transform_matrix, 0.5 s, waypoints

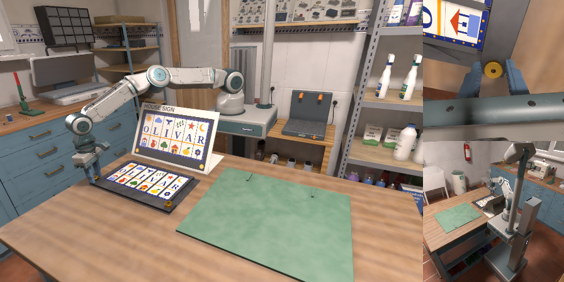R 687 -328 29, 0 1 -100, 96 29 0, 33. Base. Camera 1169 424 531, -81 -40 -43, -42 90 -3
matrix: -0.293 0.956 0.000 0.687 0.956 0.293 0.006 -0.328 0.006 0.001 -1.000 0.029; gripper: 0.033
base: 0.000 0.000 0.000

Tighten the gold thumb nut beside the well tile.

matrix: -0.679 0.734 0.001 0.688 0.734 0.679 0.004 -0.328 0.002 0.003 -1.000 0.029
